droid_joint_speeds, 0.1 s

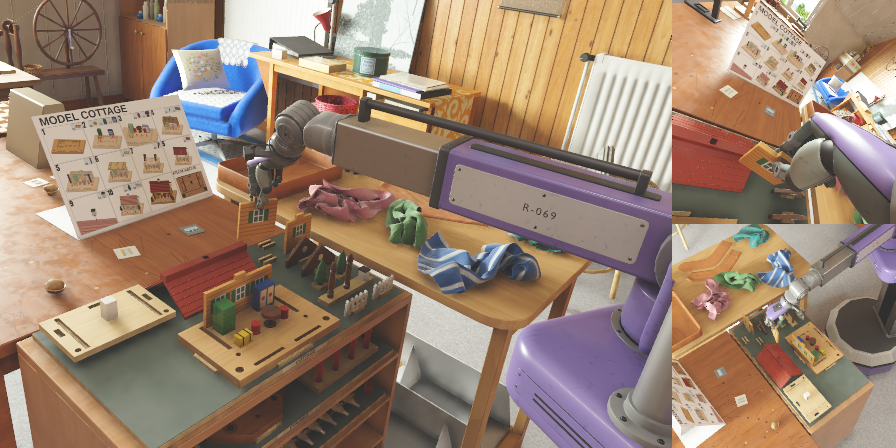R joints -30 90 166 -18 -56 30, 723 349 205, 1 0 -100, 100 9 1, 4, tips 16 42 122, 24 60 122, 7 61 123, -8 29 69, -17 31 62. Torso joints 653. Base. Camera -299 714 692, 80 -42 -43, -42 -90 10

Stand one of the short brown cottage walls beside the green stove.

[-0.47, 0.00, -0.003, -0.81, -0.66, 1.64, 1.00, 0.000, 0.000, 0.000, 0.000, 0.000, 0.000, 0.000, 0.000, 0.000, 0.000, 0.000, 0.000, 0.000, 0.000, 0.000, 0.000, 0.000, 0.000, 0.00]
